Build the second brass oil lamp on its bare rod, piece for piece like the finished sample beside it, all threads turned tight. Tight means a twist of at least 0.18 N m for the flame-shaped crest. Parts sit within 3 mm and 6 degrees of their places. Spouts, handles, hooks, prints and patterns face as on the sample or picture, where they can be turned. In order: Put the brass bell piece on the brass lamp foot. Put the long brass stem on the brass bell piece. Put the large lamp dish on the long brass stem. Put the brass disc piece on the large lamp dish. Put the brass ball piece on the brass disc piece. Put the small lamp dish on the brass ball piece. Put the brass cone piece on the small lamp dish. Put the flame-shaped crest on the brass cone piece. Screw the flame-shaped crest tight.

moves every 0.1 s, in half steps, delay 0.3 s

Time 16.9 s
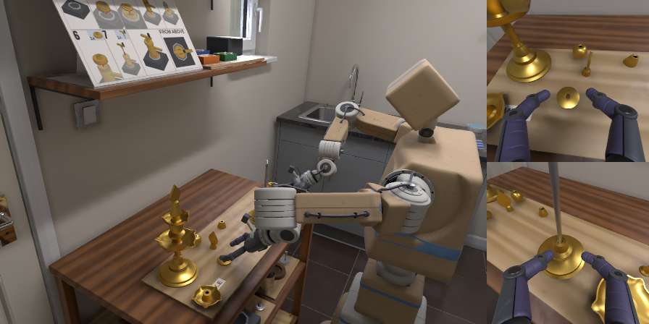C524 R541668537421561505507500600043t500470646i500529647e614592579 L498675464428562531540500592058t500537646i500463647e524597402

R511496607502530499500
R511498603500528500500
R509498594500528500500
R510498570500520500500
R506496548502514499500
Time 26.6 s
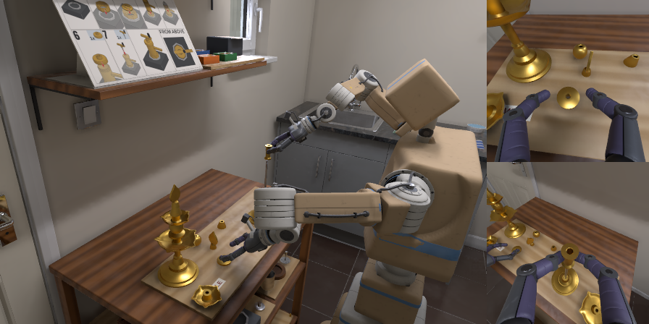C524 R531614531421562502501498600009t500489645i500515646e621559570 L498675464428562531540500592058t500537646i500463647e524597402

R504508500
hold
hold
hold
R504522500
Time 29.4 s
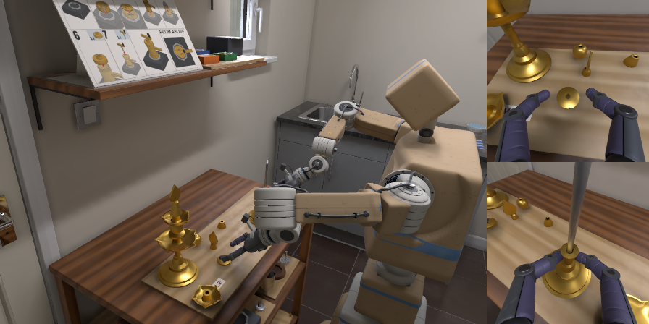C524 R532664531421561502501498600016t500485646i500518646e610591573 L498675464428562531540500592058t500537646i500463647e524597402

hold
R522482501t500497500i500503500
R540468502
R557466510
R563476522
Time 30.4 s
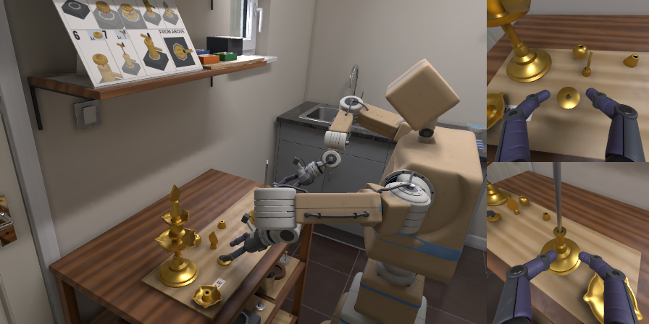C524 R545660537421561502501498600033t500475646i500525646e617587581 L498675463428562531540500592058t500537646i500463647e524597402

R550536576498500501500
R540528559
R526518539
R513508520
R509504509
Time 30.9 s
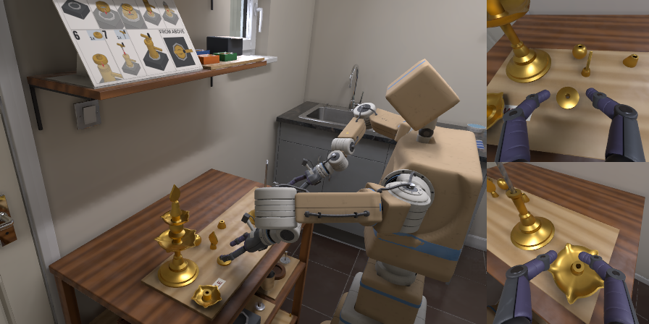C524 R558670558421562502502500600033t500475646i500525646e641597598 L498675464428562531540500592058t500537646i500463647e524597402

R503500503
hold
R502498499
hold
hold
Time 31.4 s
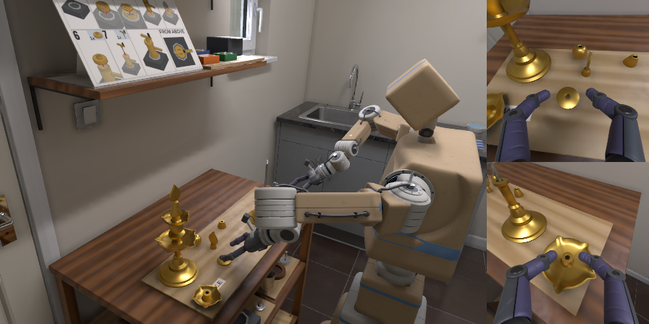C524 R561673562421562502502500600034t500475646i500525646e649600600 L498675464428562531540500592058t500537646i500463647e524597402

hold
hold
R501496497
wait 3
R493510499
R485524500
R487534499e474520490
R495534498
R501530497
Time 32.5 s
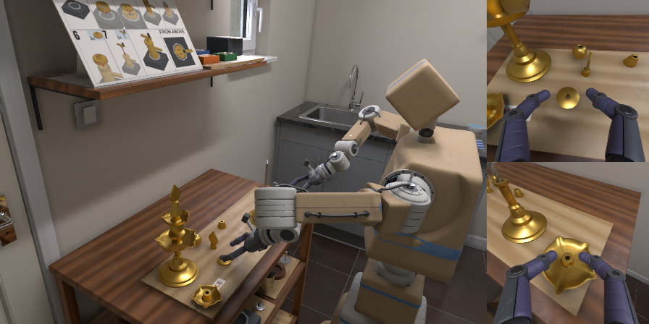C524 R561673562421562502502500600034t500475646i500525646e649600600 L498675464428562531540500592058t500537646i500463647e524597402

R502522499
R502510499
hold
hold
hold
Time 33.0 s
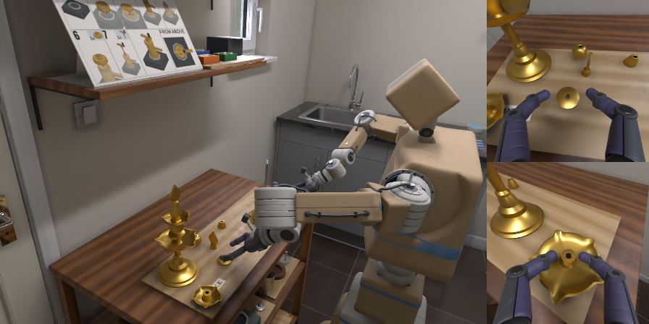C524 R558681562421562502502500600034t500475646i500525646e645606599 L498675464428562531540500592058t500537646i500463647e524597402

Rt500504500i500495500
R503496501
Rt500504500
Rt500504500i500495500
Rt500504500i500495500
Rt500504500i500495500
Rt500500501i500499500
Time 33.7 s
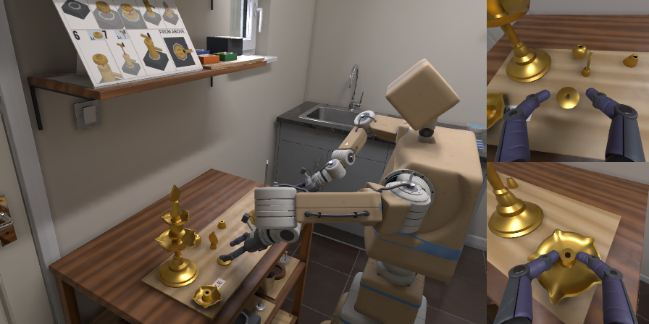C524 R558682563421562502502500600026t500478646i500521646e645606599 L498675464428562531540500592058t500537646i500463647e524597402

Rt500512495i500482492
Rt500525488i500465480
Rt500533480i500455468
Ri500456470
hold
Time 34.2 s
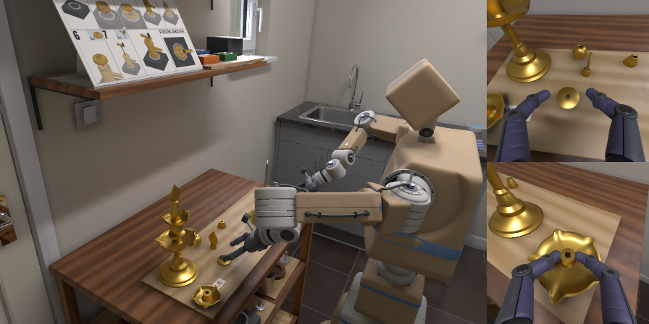C524 R558682563421562502502500600017t500482646i500516646e645606599 L498675464428562531540500592058t500537646i500463647e524597402

Rt500531483
Rt500530483i500455470
hold
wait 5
R504486498
R504472498e496478500
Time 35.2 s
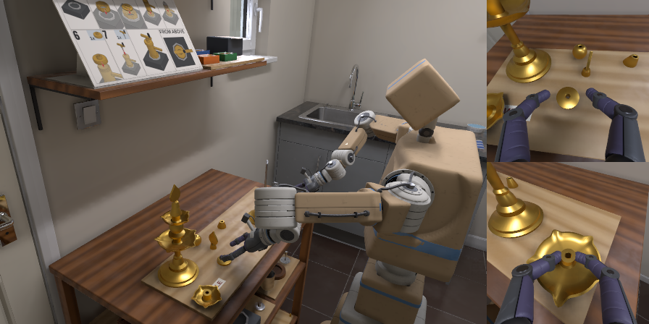C524 R558682562421562502502500600015t500484644i500516646e645606599 L498675464428562531540500592058t500537646i500463647e524597402

R501450497
R500432496500502500500
R497412488500506500500
R495400478500510500500
R491390471500512500500e450396467
R491388469500514500500e442382449
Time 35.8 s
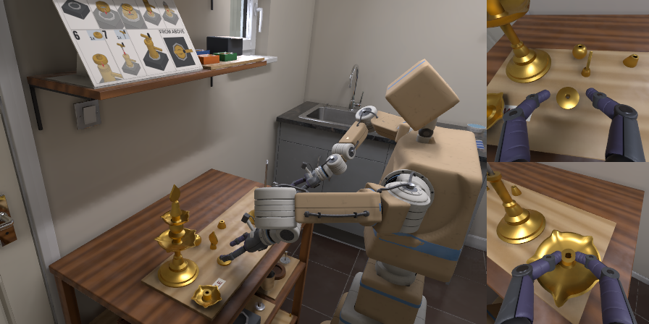C524 R559674562421562502503500600015t500484644i500516646e646599599 L498675464428562531540500592058t500537646i500463647e524597402

R489388470502516499500e441376432
R491392471502516499500e454382422
R491390471502516499500e472386418
R491388469500516500500e487396418
R491392471500516500500e500414426
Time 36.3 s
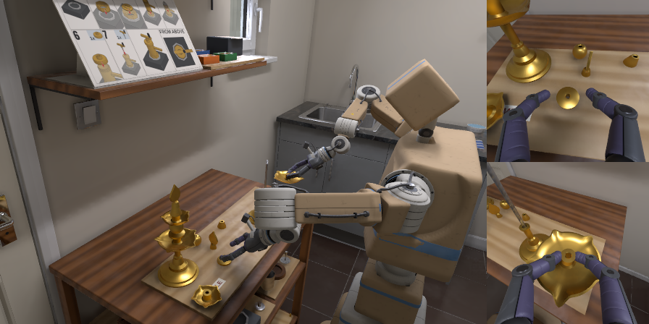C524 R556648556422562509512501599015t500484644i500516646e636574591 L498675464428562531540500592058t500537646i500463647e524597402

R493404475500514500500e508434439
R495428480500510500500e508456455
R496450486501506502500e507474471
R499472494
R501484497500502500500
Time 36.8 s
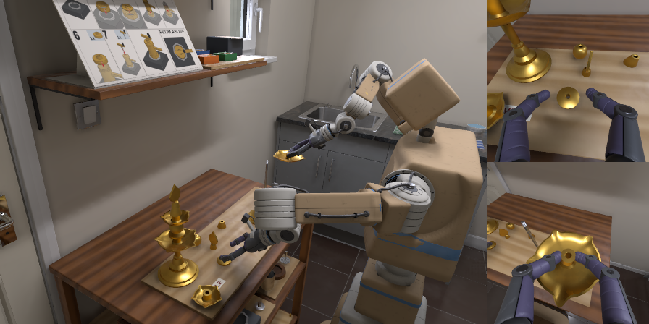C524 R554623549424562520525500597015t500484644i500516646e634550572 L498675464428562531540500592058t500537646i500463647e524597402

R504492498
R504494498i500455468
R504494500501500502500
hold
hold
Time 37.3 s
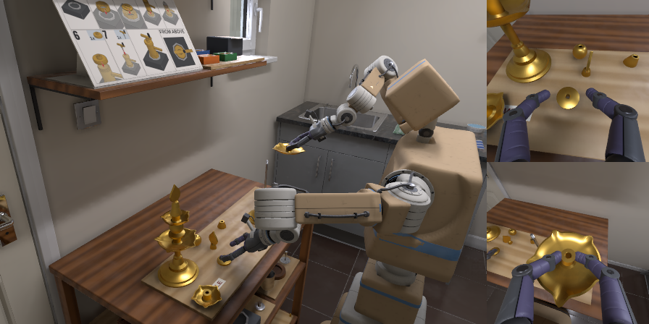C524 R553616547425562522528500596015t500484644i500516646e635546568 L498675464428562531540500592058t500537646i500463647e524597402

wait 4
R504498500
hold
hold
hold
R487496486500502500500
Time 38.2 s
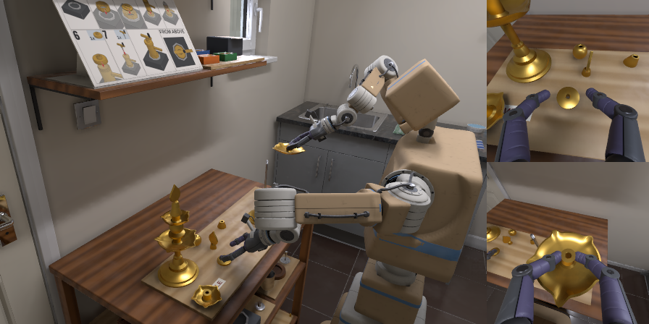C524 R553616547424562522528500596015t500484644i500516646e635545568 L498675464428562531540500592058t500537646i500463647e524597401

R467494471500504500500
R447494456502506499500
R438494449503508501500
R436496445503508501500
R438496449503508501500
R452500460
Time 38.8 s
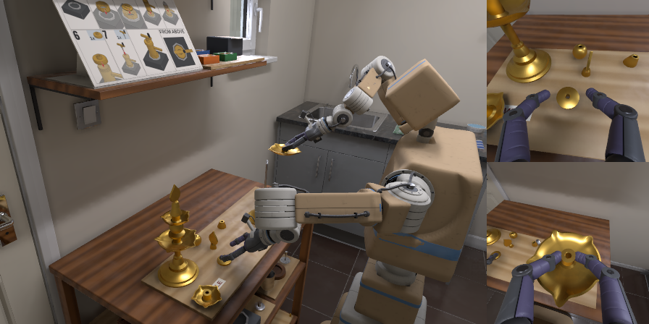C524 R547616543425562525531499595015t500484644i500516646e629546561 L498675464428562531540500592058t500537646i500463647e524597402

R468502473501504502500
R488506488
R498508496
R503508501
R504508500
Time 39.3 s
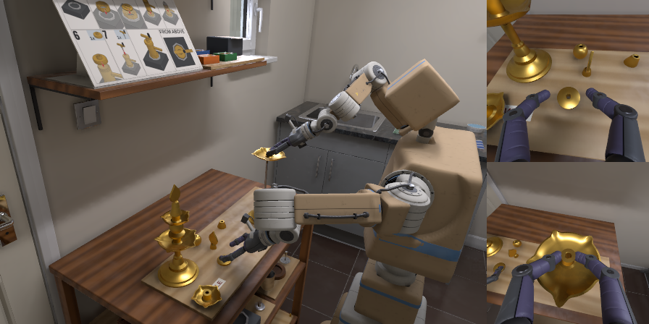C524 R532616532427562530536498593015t500484644i500516646e617549545 L497675463428562531540500592058t500537646i500463647e524597402

R504506500
R504504500
R504502500
hold
hold
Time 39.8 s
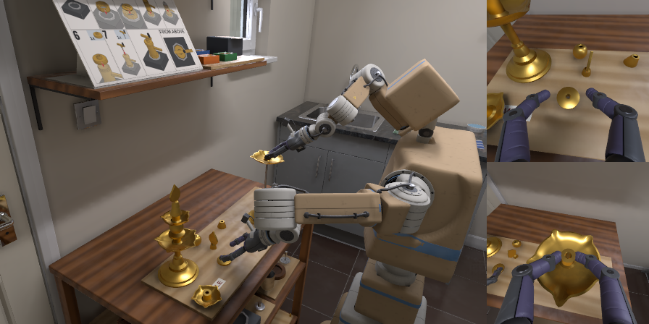C524 R531619531427561530537498593015t500484644i500516646e615551544 L498675464428562531540500592058t500537646i500463647e524597402

hold
R504518500
R504544500e480522494
R504568500e471534493
R504580500e466544493
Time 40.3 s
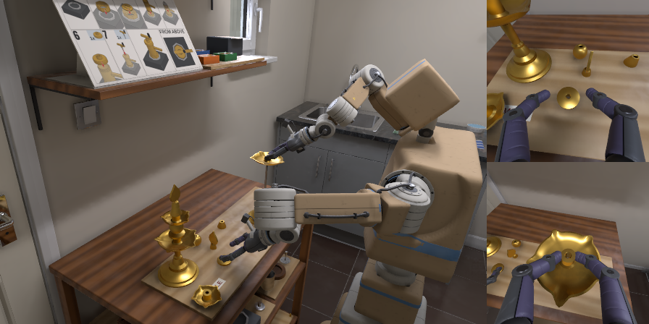C524 R531620531427561530537498593015t500484644i500516646e615551544 L498675464428562531540500592058t500537646i500463647e524597402

R505588502
R505586502e461566502
R504576500e465570509
R504568500e470570516
R505544502e480554513
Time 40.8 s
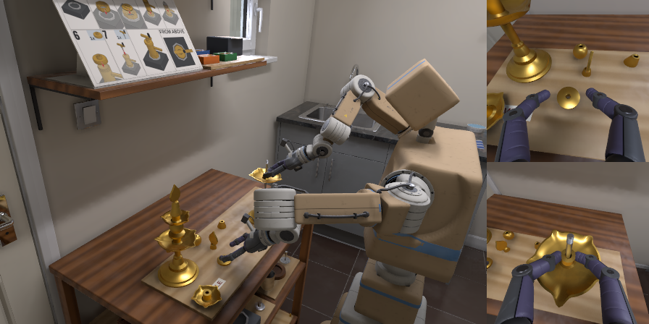C524 R531640531427561530537498593015t500484644i500516646e608560543 L497675463428562531540500592058t500537646i500463647e524597402

R504526500e488538512
R504510500
hold
hold
R504498500t500516493i500474487
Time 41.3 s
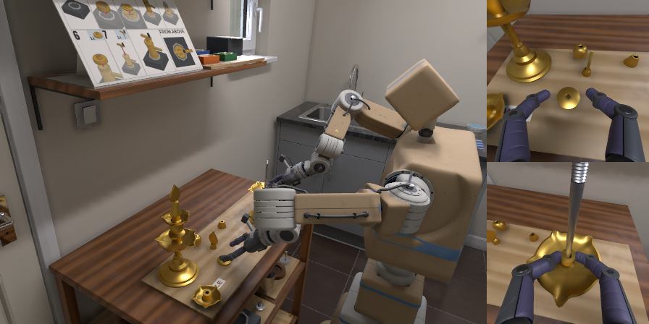C524 R531654531427561530537498593015t500484644i500516646e601574545 L498675464428562531540500592058t500537646i500463647e524597402

Rt500501500i500499500
Rt500498500i500502500
Rt500496500i500504500
Rt500494500i500506500
Rt500493501i500506500
Rt500496501
Rt500498501i500502500
hold
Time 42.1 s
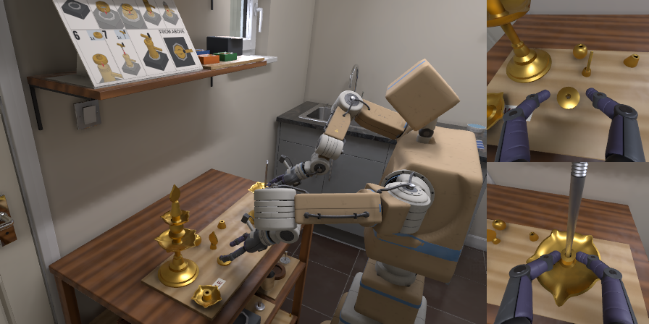C524 R531654531427561530537498593024t500480645i500520646e601575546 L498675464428562531540500592058t500537646i500463647e524597402

hold
R519484494 L497510503
R537470490 L492522506e500516489
R552458494 L494532505e500528485
R556456508499500498500e524450505 L499532503e502530486
R556460536498500496500e537442529 L503526501e504522489
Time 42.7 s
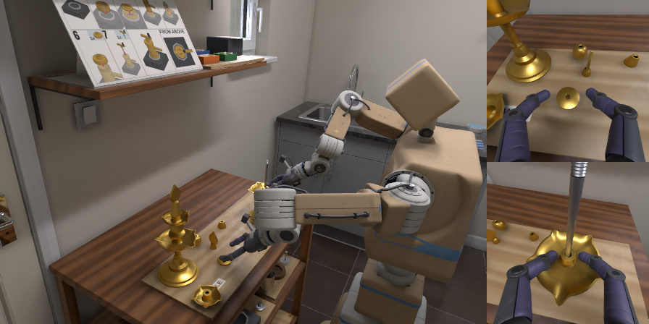C524 R532653531427561530537498593032t500475646i500524646e601574545 L497676464428562531540500592058t500537646i500463647e524597401

R556466567497500493500e548450564 L503518501e502516495
R554470587497500493500e558466595 L503508503e501508497
R553472594497500493500e569476605
R552470593495500494500e579492613
R552472591494500492500
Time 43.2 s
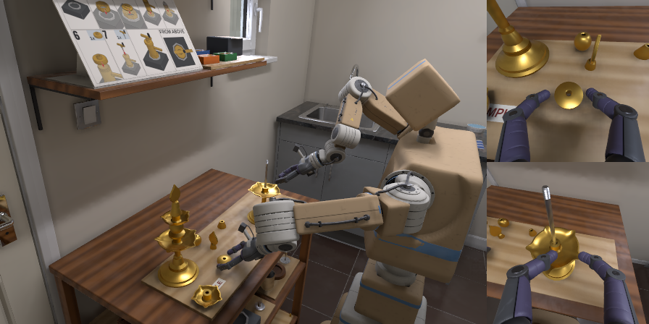C524 R545643536428563529536498593033t500475646i500524646e609562551 L496684464428562531540500592058t500537646i500463647e525604399

R551472589497500493500
R547476580497500493500
R537480562498500495500
R526484543498500496500
R514490522
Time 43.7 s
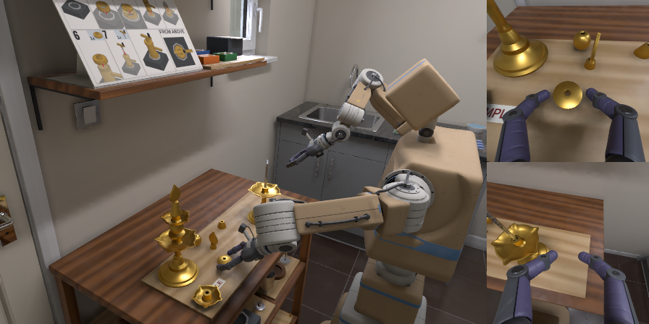C524 R558637560432568526535500593032t500475646i500524646e630559578 L496685464428562531540500592058t500537646i500463647e525604398

hold
hold
hold
hold
hold
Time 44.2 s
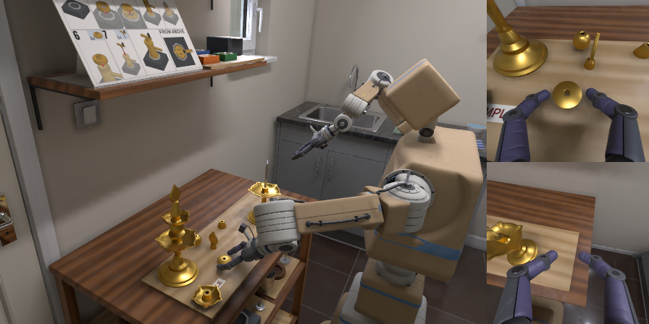C524 R564634569434571525535500594032t500475646i500524646e643561587 L496685464428562531540500592058t500537646i500463647e525604398

L501498497
hold
hold
hold
Lt500495500i500505500
Le500506496
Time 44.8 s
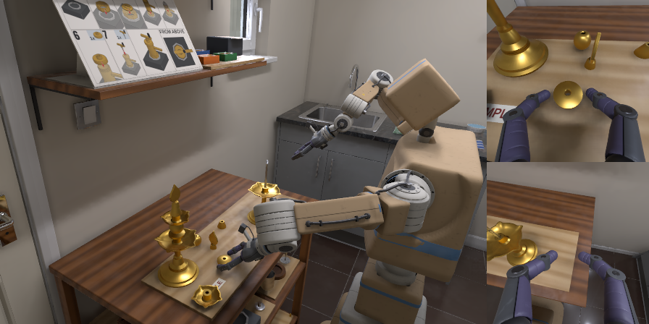C524 R564634569434571525535500594032t500475646i500524646e643561587 L496685464428562531540500592057t500537646i500463647e525604398

L499498498t500495500
Lt500495500i500505500
Lt500495500i500505500
Lt500499500i500505500
Lt500501500i500505500
L502498499t500495499i500506499
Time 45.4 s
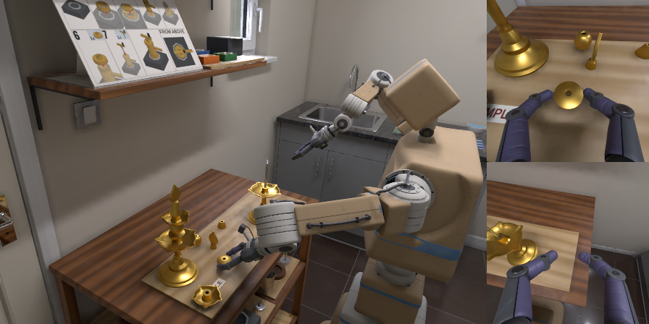C524 R564634569434571525535500594032t500475646i500524646e643561587 L495685464428562531540500592048t500532646i500468647e525604397

Lt500487497i500516496
Lt500480494i500524492
Lt500481494i500526491
Lt500481494i500527491
hold
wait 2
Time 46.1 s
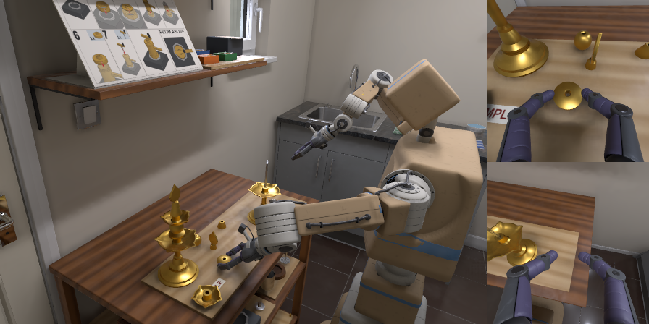C524 R564634569434571525535500594032t500475646i500524646e643561587 L495685464428562531540500592041t500529646i500471646e525604397

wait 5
L503486501
L503470501
L504446505
L510430509500504500500
L526418530500512500500
L541416552501518502500
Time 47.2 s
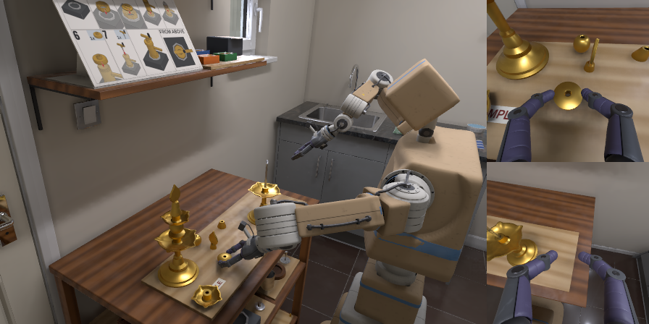C524 R564634569434571525535500594032t500475646i500524646e643561587 L496682464428562531540500592041t500529646i500472646e525604396

L551418565501522502500e491440578
Re500500500 L557418573500524500500e501412590
L558420570498524501500e511398583
L559418572498524501500e520402570
L560426570498524501500e523422551
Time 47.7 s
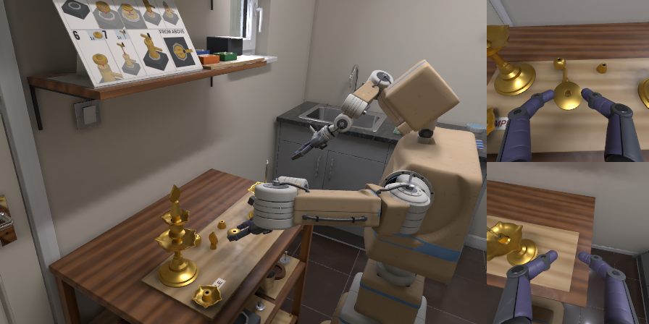C524 R564634569434571525535500594032t500475646i500524646e643561587 L504663475433561542553499585041t500529646i500472646e524596404

L561422572500526500500e524434535
L559424568500526500500e522448521
L560422570500526500500e521454517
L558422571500526500500e520460515
L557422569502526499500e518468512
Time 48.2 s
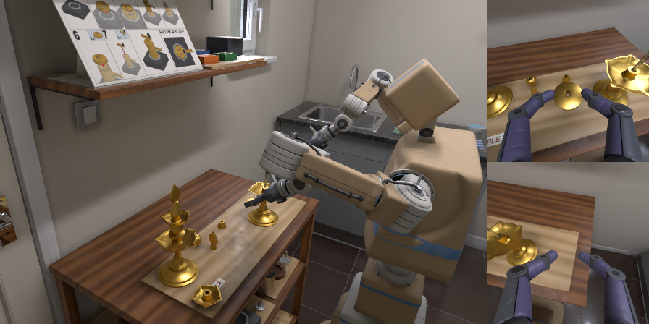C524 R564634570434571525535500594032t500475646i500524646e643560587 L519644494443562555569500572041t500529646i500472646e529574420

L554426566502524499500e519472513
L552430562502524499500e520474515
L540448546500518500500
L526464530500512500500
L515480515502506499500
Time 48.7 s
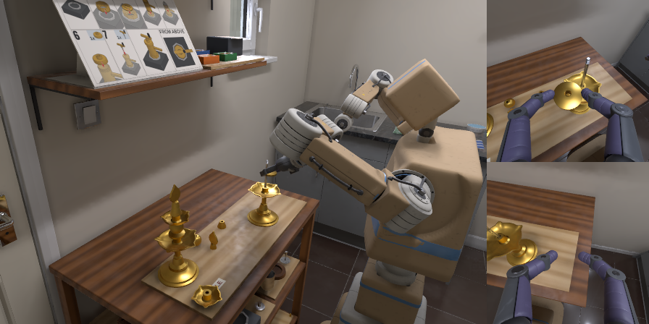C524 R564634570434571525535500594032t500475646i500524646e643561587 L533625512457562565583500555041t500529646i500472646e535563425

L507488506503504501500
L504492500
hold
hold
L501498497
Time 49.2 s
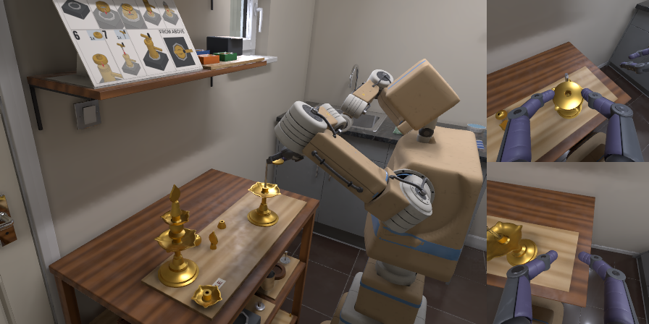C524 R564634570434571525535500594032t500475646i500524646e643560587 L538619518462562569588500548041t500529646i500472646e537559427

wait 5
L502498495
hold
hold
L501496497
hold
L500496500
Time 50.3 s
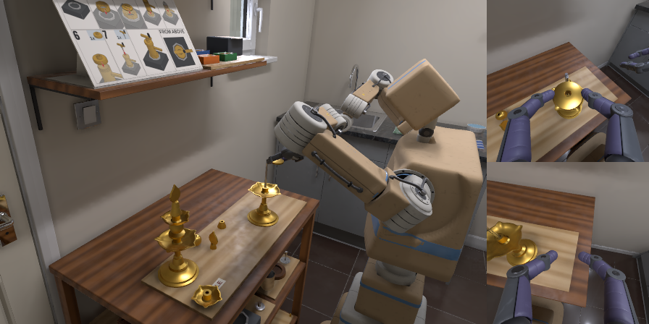C524 R564634570434571525535500594032t500475646i500524646e643560587 L538619518462561569588500548041t500529646i500472646e537559427

L492496512
L484496527
L475496542497500499500
L472498550
L475500542
L484504527
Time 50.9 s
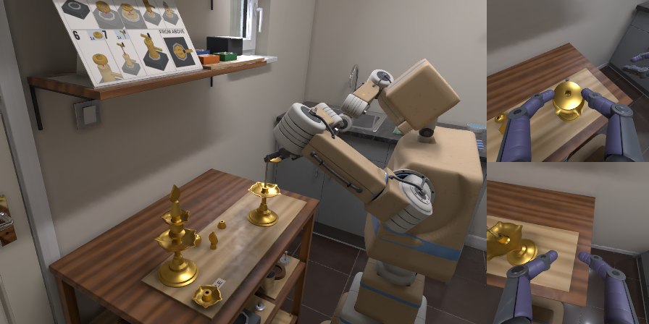C524 R564634570434571525535500594032t500475646i500524646e643560587 L535618522462562569588500548041t500529646i500472646e537560428

L493506510
L499508503
L501510497
L501510497
L501506497
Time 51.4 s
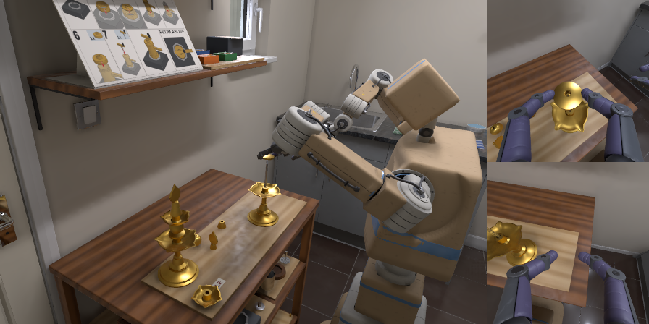C524 R564634570434571525535500594032t500475646i500524646e643560587 L530620530462563568588500548041t500529646i500472646e537564434

L503506497
hold
hold
hold
L501514497
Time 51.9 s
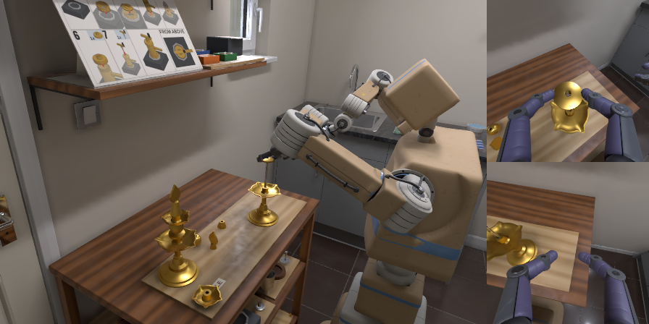C524 R564634570434571525535500594032t500475646i500524646e643560587 L531623530462562568588500548041t500529646i500472646e536566434

L501536497
L501558497
L501568497
L503574497
L503574497
L503562497
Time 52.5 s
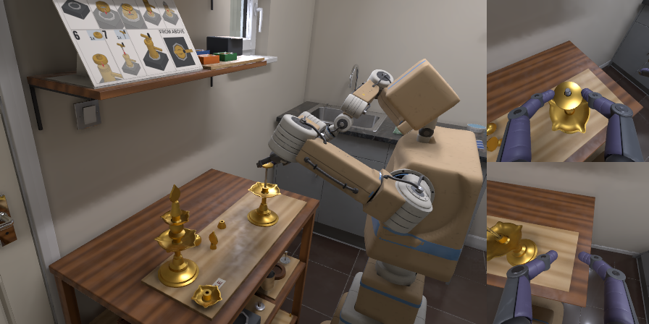C524 R564634570434571525535500594032t500475646i500524646e643560587 L530630530462563568588500548041t500529646i500472646e534570436

L503548497
L503532497
L501518497
L501506497
hold
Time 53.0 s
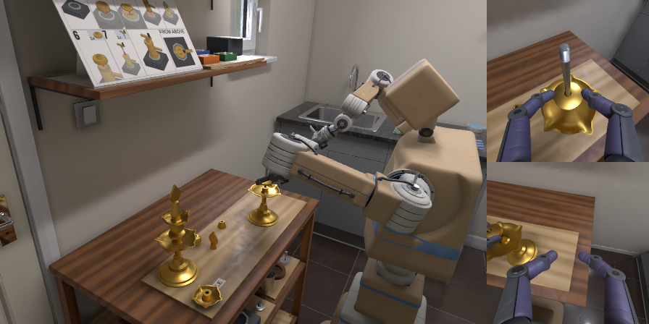C524 R564634570434571525535500594032t500475646i500524646e643560587 L530647530462562568588500548041t500529646i500472646e531581438

hold
Lt500490498i500514497
Lt500501500i500501500
Lt500502500i500498500
Lt500504500i500496500
Lt500506500i500493500
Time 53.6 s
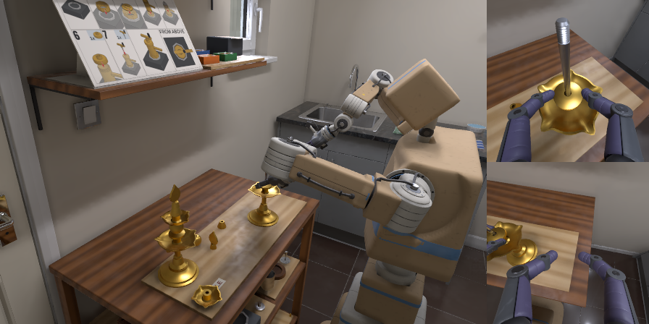C524 R564634570434571525535500594032t500475646i500524646e643560587 L530650530462562568588500548042t500530646i500471646e531583438

Lt500506500
Lt500503500
Lt500501500
hold
hold
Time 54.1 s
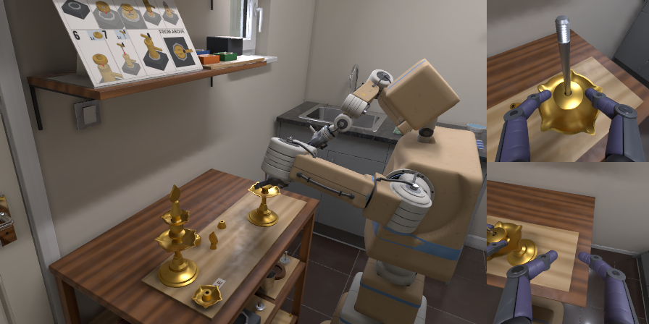C524 R564634570434571525535500594032t500475646i500524646e643560587 L530650530462562568588500548056t500537646i500465646e531583438

L512482482e500484491
L519466463e501468482
L511456447500496500500e500460470
L491462441499492498500
L459478442497486497500
L428496442496480495500
L410518442495474494500
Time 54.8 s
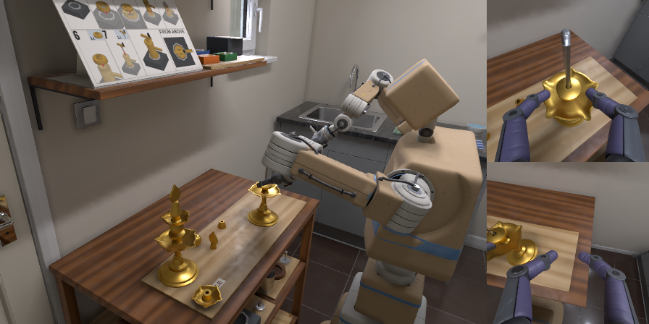C524 R564634570434571525535500594032t500475646i500524646e643560587 L533645524462562568587500549057t500537646i500464646e531578435

L407532443495472494500
L407542445494472496500
L410544446494474496500
L409550444494474496500e489530476
L410550446496472495500
